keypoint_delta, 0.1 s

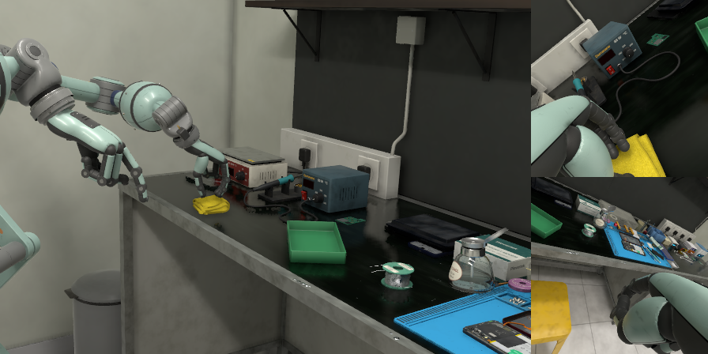R -240 267 946, 1 100 0, 99 -1 -10, 0, tips 33 78 94, 29 109 121, 5 40 64, -10 38 59. L -119 410 1529, -2 100 -1, -88 -2 -48, 25, tips 15 -27 124, 24 -67 126, 6 -67 125, -10 -41 66. Camera 460, 1 23 97, 100 -4 0

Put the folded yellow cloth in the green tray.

R500500500t500500500i500500500m500500500r500500500 L491506493507502506515497509t500501500i500500500m500500500r500500500
